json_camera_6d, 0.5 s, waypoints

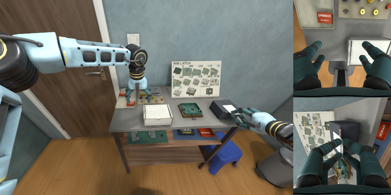R 450 83 484, -4 -19 98, 2 98 19, 0, tips 19 -9 131, 19 8 131, -19 8 132, -19 -8 132. L -40 4 509, 0 70 71, 100 -3 4, 86, tips 18 51 131, 19 -51 131, -19 -51 131, -19 51 131. Base. Camera 429, 0 -80 -61
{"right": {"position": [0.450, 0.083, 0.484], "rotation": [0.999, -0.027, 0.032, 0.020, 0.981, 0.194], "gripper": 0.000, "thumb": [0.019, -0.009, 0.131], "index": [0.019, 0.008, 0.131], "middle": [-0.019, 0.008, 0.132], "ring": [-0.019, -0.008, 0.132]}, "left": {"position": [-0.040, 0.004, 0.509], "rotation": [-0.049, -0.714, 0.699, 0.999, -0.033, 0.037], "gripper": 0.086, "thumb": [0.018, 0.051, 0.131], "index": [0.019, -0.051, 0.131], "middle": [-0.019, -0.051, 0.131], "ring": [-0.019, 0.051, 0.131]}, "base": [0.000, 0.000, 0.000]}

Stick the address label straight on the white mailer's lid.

{"right": {"position": [0.450, 0.083, 0.484], "rotation": [0.999, -0.027, 0.032, 0.020, 0.981, 0.194], "gripper": 0.000, "thumb": [0.019, 0.000, 0.127], "index": [0.019, -0.006, 0.125], "middle": [-0.019, -0.007, 0.125], "ring": [-0.019, 0.006, 0.125]}, "left": {"position": [-0.040, 0.004, 0.509], "rotation": [-0.049, -0.714, 0.699, 0.999, -0.033, 0.037], "gripper": 0.045, "thumb": [0.019, 0.027, 0.131], "index": [0.019, -0.031, 0.131], "middle": [-0.019, -0.029, 0.131], "ring": [-0.019, 0.029, 0.131]}, "base": [0.000, 0.000, 0.000]}
